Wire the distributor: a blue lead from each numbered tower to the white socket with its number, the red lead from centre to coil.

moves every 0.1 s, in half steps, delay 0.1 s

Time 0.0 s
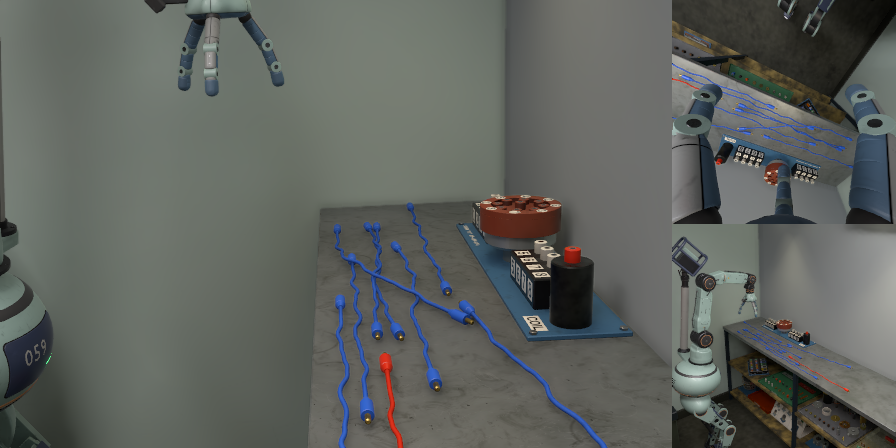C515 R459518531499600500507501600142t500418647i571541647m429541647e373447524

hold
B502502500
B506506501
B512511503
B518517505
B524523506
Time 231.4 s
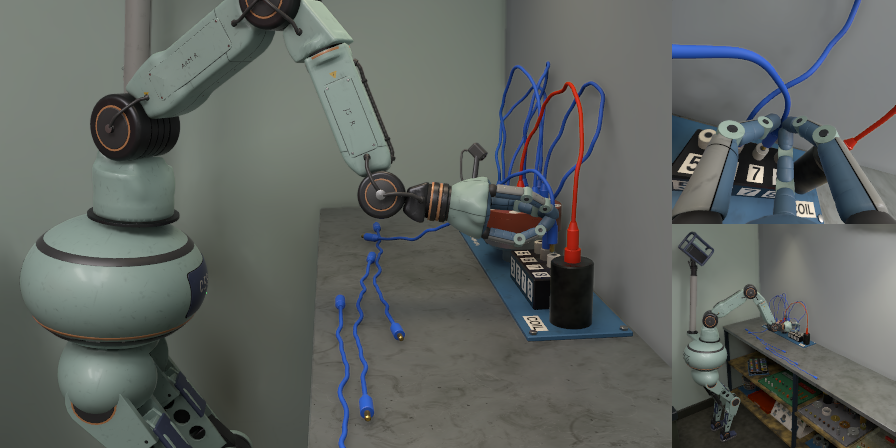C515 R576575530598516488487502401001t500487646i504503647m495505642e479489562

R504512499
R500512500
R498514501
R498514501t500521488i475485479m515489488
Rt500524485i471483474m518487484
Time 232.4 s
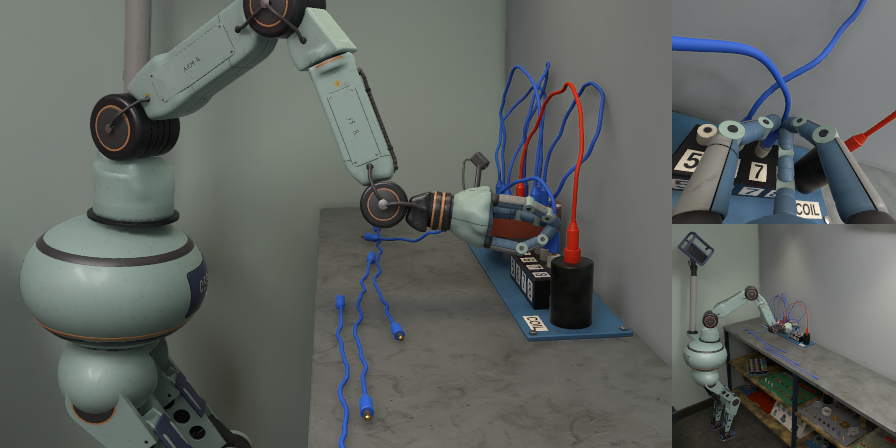C515 R576578530598516488487502401000t500487646i504503646m496505642e481492561

R500534500
R500544500t500533475
R499550498
R500550497
R500544497
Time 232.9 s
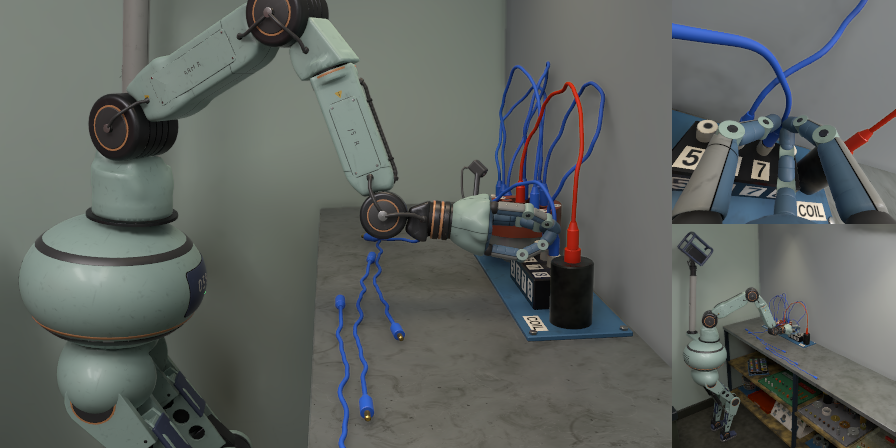C515 R576580530599512488488502401001t500487646i505503646m497506641e483496560

R500526497502502509500
R499508498
R499504498
hold
hold
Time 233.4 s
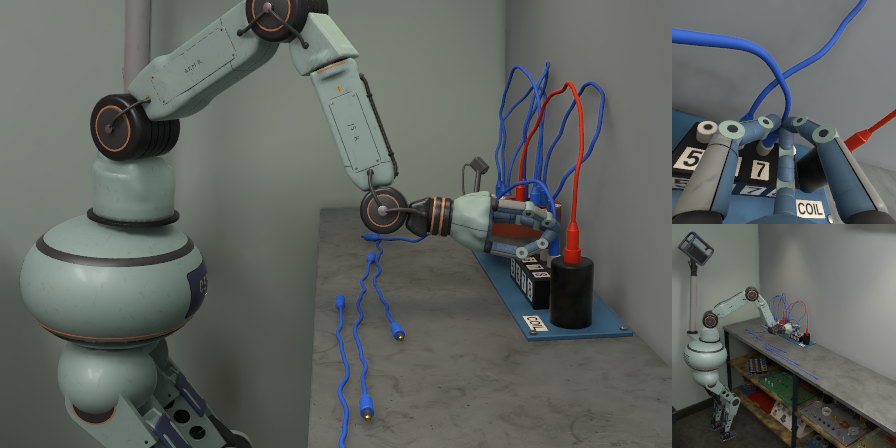C515 R576580530598515487487502401000t500487646i504503646m497505642e481493561

R500504497t500533476i462477457m527481471
R500500497t500525483i471482471m520485481
Rt500507495i493495491m502496497
R499502498t500494500i511506499m488504504
R490500500t500492501i514507500m486505505
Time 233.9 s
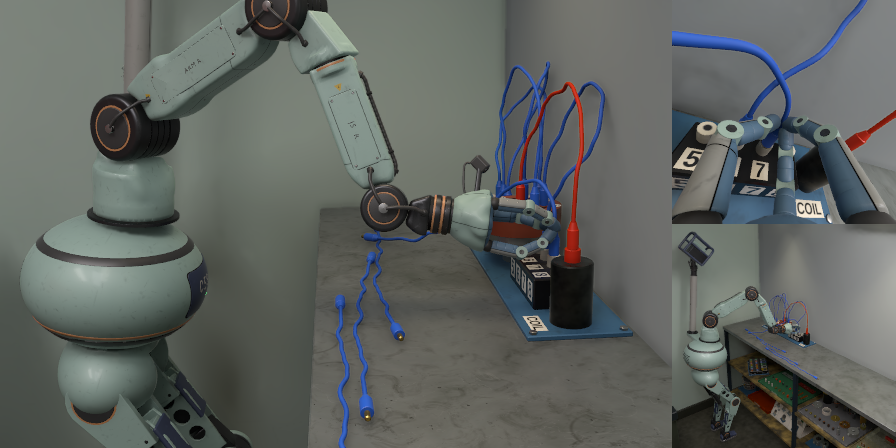C515 R576579530598516487487502401004t500485645i506505645m494506642e481493561

R478496502t500492502i515507502
R465490507501500502500t500496501i508504502m492503503
R451488515502500506500i502501501m497501501
R447490529505502513500t500501499m499500500
R448492543512506521500t500501500
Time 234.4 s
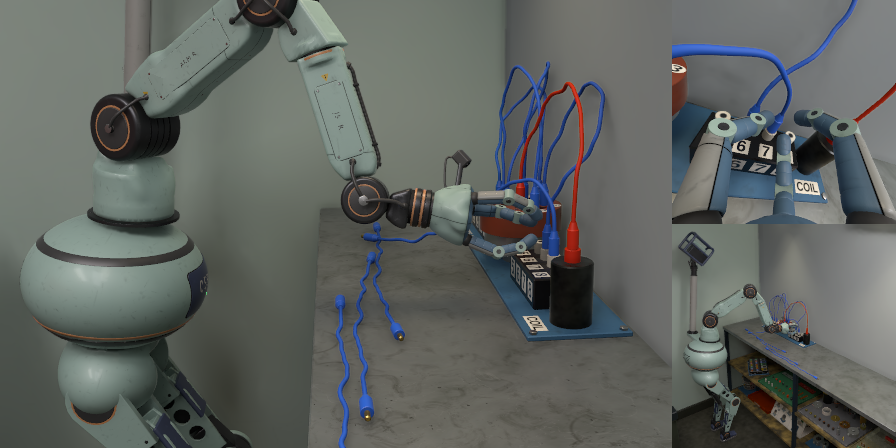C515 R566577533597521487486504401026t500479647i519511647m482510647e476485563

R450496559518508529500
R454498571520508535500i499500500
R455500576520508535500
R455502578520510535500
R455502578520510535500
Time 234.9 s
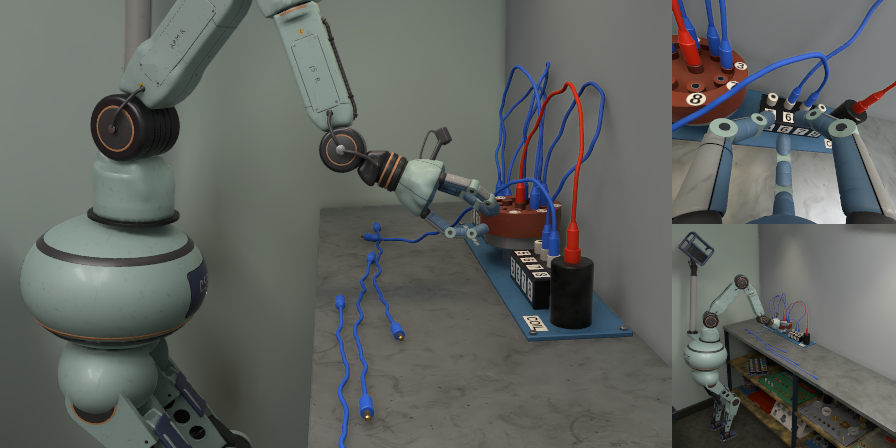C515 R553578552585551486475516405025t500480647i518510647m482510646e465467579

R456500580520508535500
R456502577519508534500
R456502577517510535500
R458502573517510532500
R461502574517508532500
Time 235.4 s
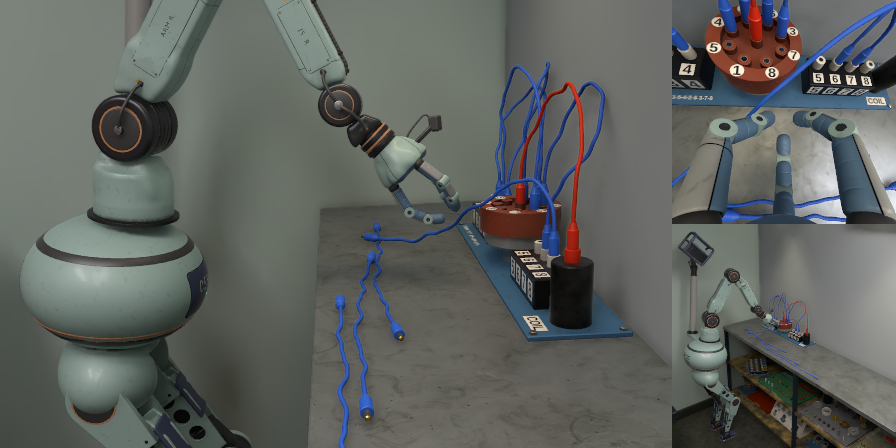C515 R541579574564576490460522411025t500480647i518510647m482510646e454458590

R461502574517508532500
R459502578516508533500
R456504580516510536500
R457504582514510537500
R457504582515510539500
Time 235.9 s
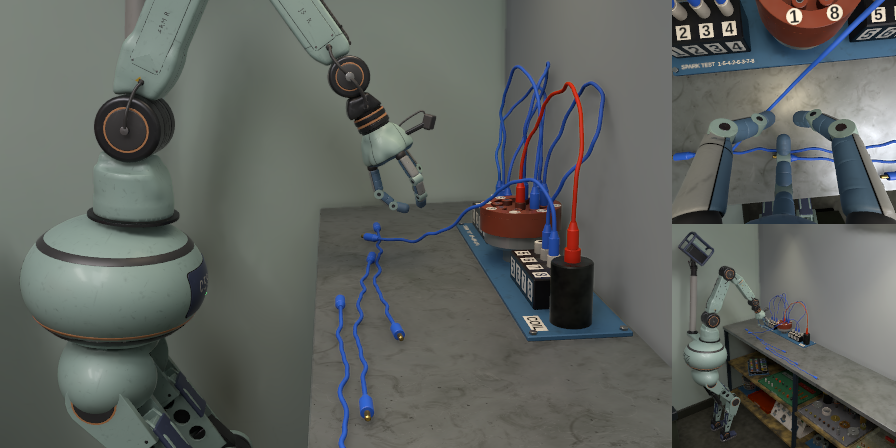C515 R528580594536593498445519418025t500480647i518510647m482510646e449455596

R459504580515510539500
R459504578514508540500
R461506574512508541500
R466512564510508538500
R473518554506506531500
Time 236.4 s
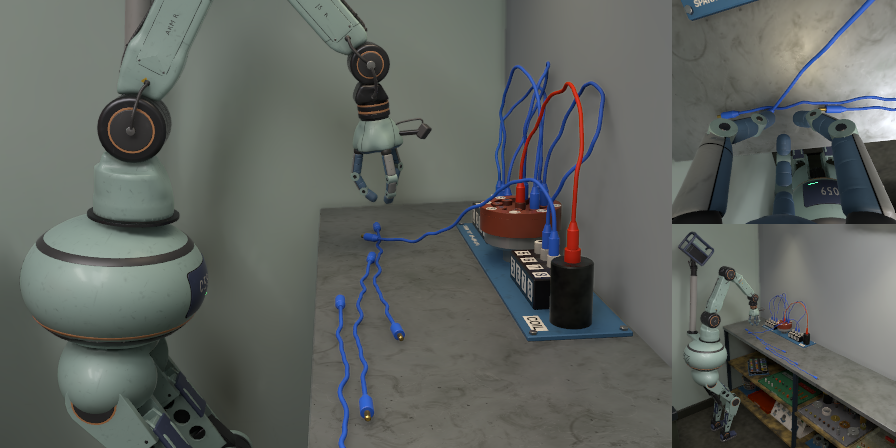C515 R516581615501600507434506426025t500480647i518510647m482510646e454458601

R483528536504504522500
R489534521504502515500
R495528509
R498520504
R500510500
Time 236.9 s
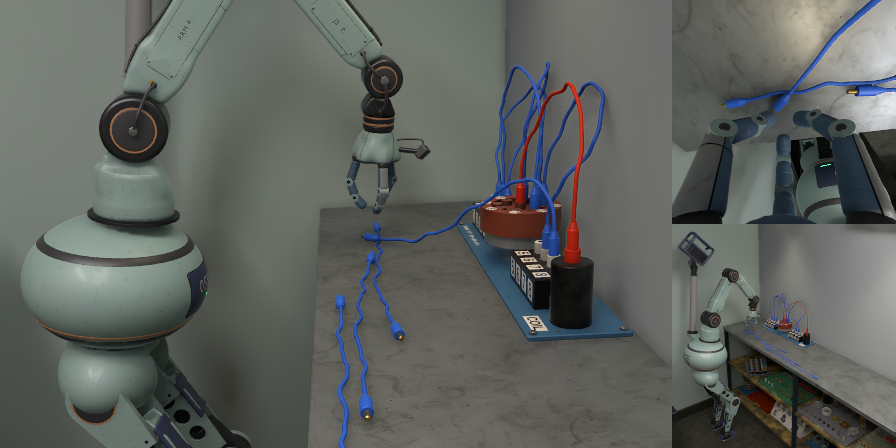C515 R513588621490599509432500427025t500480647i518510647m482510646e461462604

hold
hold
hold
R497510502498504497500t500495500i504502500m497503500
R492520506494508495500
R486534511491512492500m497502500
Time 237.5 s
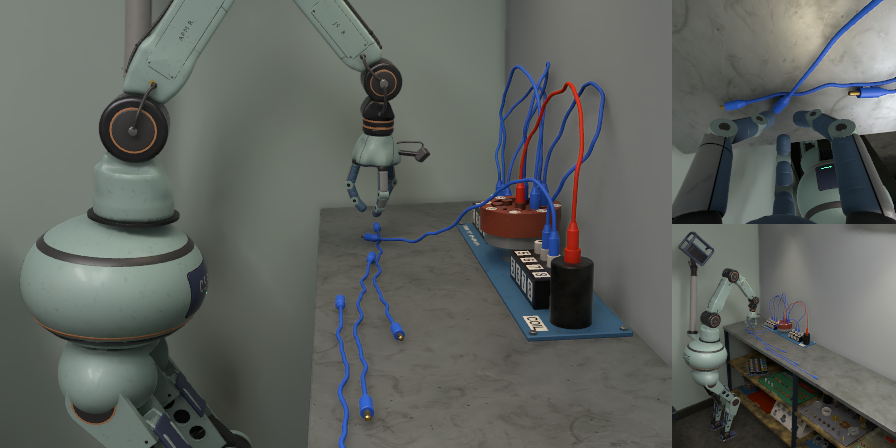C515 R513590621491599508430500428029t500477647i519511647m481511646e461463604

R484544515489516489500
R485546514490514490500
R489542511492510493500
R495536506
R498530501499502498500
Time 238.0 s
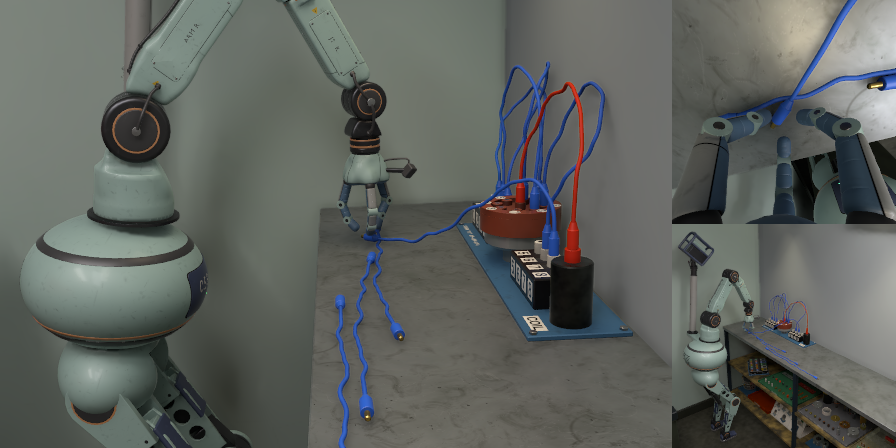C515 R510601624499600500423500436034t500475647i521512647m478512646e464466609

R502520499
R499512498
hold
R499510498
hold
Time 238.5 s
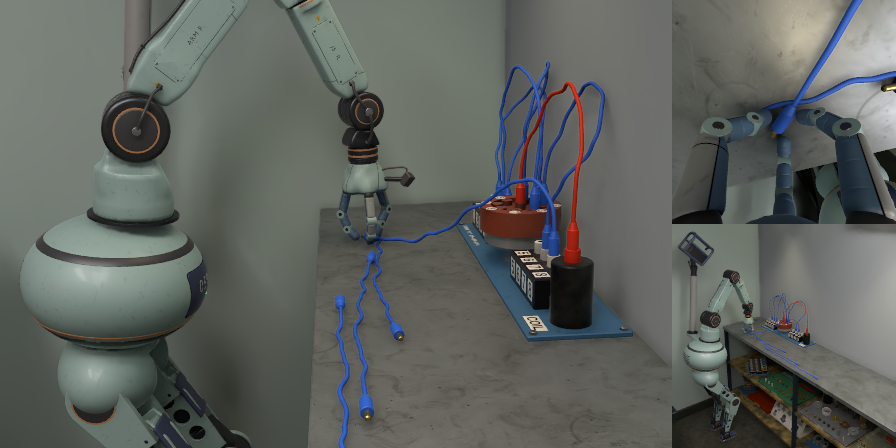C515 R510604625501600501423501437033t500476646i521512647m478512646e466467610

hold
Rt500503501i495497500m504498500
hold
Rt500498501m504498500
Ri495497500m504498500
Ri495497500m504498500
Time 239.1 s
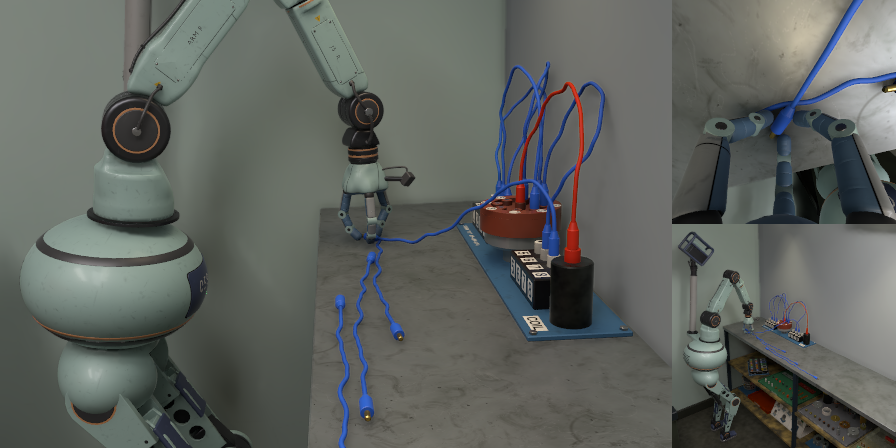C515 R510604625501600501423502437026t500477646i517510647m482510646e466467610

Ri495497500m504498500
Ri495497500m504497500
Ri495497500m504497500
Ri495497500m504497500
Ri494497499m505498500
